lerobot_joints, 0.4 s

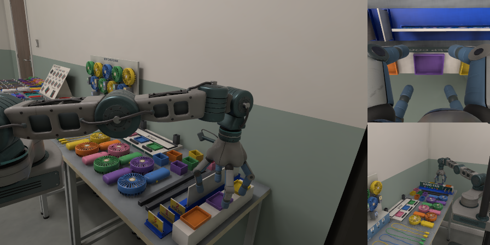R joints 107 -72 75 15 -22 89 30, 478 -441 95, 0 1 -100, 74 -67 0, 101, tips 0 -60 157, 60 0 157, 0 60 157, -60 0 157. Torso joints 581. Base. Camera -7 -760 464, 67 68 -30, 73 -68 7
{"j1.pos": 106.5, "j2.pos": -72.4, "j3.pos": 75.4, "j4.pos": 15.4, "j5.pos": -21.7, "j6.pos": 89.4, "j7.pos": 29.6, "grip.pos": 63, "thumb_x.pos": 0.0, "thumb_y.pos": -60.2, "thumb_z.pos": 157.2, "index_x.pos": 60.3, "index_y.pos": 0.0, "index_z.pos": 157.5, "middle_x.pos": 0.0, "middle_y.pos": 60.3, "middle_z.pos": 157.5, "ring_x.pos": -60.3, "ring_y.pos": 0.0, "ring_z.pos": 157.5, "t1.pos": 580.7, "forward.pos": 0.0, "left.pos": 0.0, "turn_left.pos": 0.0}

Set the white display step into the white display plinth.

{"j1.pos": 106.8, "j2.pos": -72.7, "j3.pos": 77.9, "j4.pos": 12.9, "j5.pos": -21.6, "j6.pos": 89.3, "j7.pos": 29.5, "grip.pos": 64, "thumb_x.pos": 0.0, "thumb_y.pos": -60.4, "thumb_z.pos": 157.2, "index_x.pos": 60.9, "index_y.pos": 0.0, "index_z.pos": 157.5, "middle_x.pos": 0.0, "middle_y.pos": 60.9, "middle_z.pos": 157.5, "ring_x.pos": -60.9, "ring_y.pos": 0.0, "ring_z.pos": 157.5, "t1.pos": 580.6, "forward.pos": 0.0, "left.pos": 0.0, "turn_left.pos": 0.0}
